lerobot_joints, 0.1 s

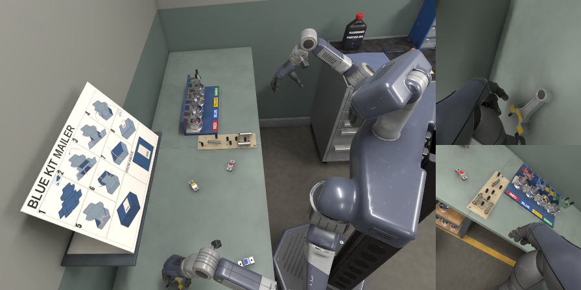R joints 74 80 -56 96 86 -103 -6, 421 -366 242, -23 -11 -97, 87 41 -26, 96, tips 15 -12 123, 21 106 124, 4 106 125, -13 107 122, -28 104 102. L joints 94 52 -78 94 42 -62 -18, 451 523 48, 2 37 -93, -100 7 1, 47, tips 15 -4 124, 15 -90 125, 6 -43 74, -10 -40 66, -22 -39 60. Torso joints 590. Base. Camera 115 623 1074, 39 -51 -77, -85 -51 -9
{"right_j1.pos": 73.7, "right_j2.pos": 80.5, "right_j3.pos": -55.9, "right_j4.pos": 96.5, "right_j5.pos": 85.7, "right_j6.pos": -102.7, "right_j7.pos": -6.3, "right_grip.pos": 100, "right_thumb_x.pos": 14.9, "right_thumb_y.pos": -12.0, "right_thumb_z.pos": 123.1, "right_index_x.pos": 21.1, "right_index_y.pos": 105.6, "right_index_z.pos": 124.2, "right_middle_x.pos": 4.0, "right_middle_y.pos": 106.3, "right_middle_z.pos": 125.3, "right_ring_x.pos": -12.5, "right_ring_y.pos": 106.7, "right_ring_z.pos": 121.6, "right_little_x.pos": -28.1, "right_little_y.pos": 104.4, "right_little_z.pos": 102.2, "left_j1.pos": 94.1, "left_j2.pos": 51.9, "left_j3.pos": -77.5, "left_j4.pos": 94.1, "left_j5.pos": 41.7, "left_j6.pos": -61.9, "left_j7.pos": -18.5, "left_grip.pos": 49, "left_thumb_x.pos": 15.2, "left_thumb_y.pos": -4.4, "left_thumb_z.pos": 124.4, "left_index_x.pos": 14.8, "left_index_y.pos": -89.5, "left_index_z.pos": 125.2, "left_middle_x.pos": 5.9, "left_middle_y.pos": -43.2, "left_middle_z.pos": 73.9, "left_ring_x.pos": -10.2, "left_ring_y.pos": -40.5, "left_ring_z.pos": 65.7, "left_little_x.pos": -21.5, "left_little_y.pos": -39.1, "left_little_z.pos": 59.7, "t1.pos": 590.4, "forward.pos": 0.0, "left.pos": 0.0, "turn_left.pos": 0.0}

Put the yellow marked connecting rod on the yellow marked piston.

{"right_j1.pos": 73.7, "right_j2.pos": 80.5, "right_j3.pos": -55.9, "right_j4.pos": 96.5, "right_j5.pos": 85.7, "right_j6.pos": -102.7, "right_j7.pos": -6.3, "right_grip.pos": 100, "right_thumb_x.pos": 14.9, "right_thumb_y.pos": -12.0, "right_thumb_z.pos": 123.1, "right_index_x.pos": 21.1, "right_index_y.pos": 105.6, "right_index_z.pos": 124.3, "right_middle_x.pos": 3.9, "right_middle_y.pos": 106.3, "right_middle_z.pos": 125.3, "right_ring_x.pos": -12.6, "right_ring_y.pos": 106.7, "right_ring_z.pos": 121.6, "right_little_x.pos": -28.2, "right_little_y.pos": 104.3, "right_little_z.pos": 102.2, "left_j1.pos": 91.0, "left_j2.pos": 56.3, "left_j3.pos": -69.6, "left_j4.pos": 82.3, "left_j5.pos": 62.7, "left_j6.pos": -66.1, "left_j7.pos": -26.3, "left_grip.pos": 49, "left_thumb_x.pos": 15.2, "left_thumb_y.pos": -4.1, "left_thumb_z.pos": 124.3, "left_index_x.pos": 14.7, "left_index_y.pos": -89.8, "left_index_z.pos": 125.1, "left_middle_x.pos": 5.8, "left_middle_y.pos": -43.2, "left_middle_z.pos": 74.0, "left_ring_x.pos": -10.2, "left_ring_y.pos": -40.5, "left_ring_z.pos": 65.9, "left_little_x.pos": -20.8, "left_little_y.pos": -39.1, "left_little_z.pos": 58.9, "t1.pos": 590.4, "forward.pos": 0.1, "left.pos": -0.1, "turn_left.pos": 0.0}
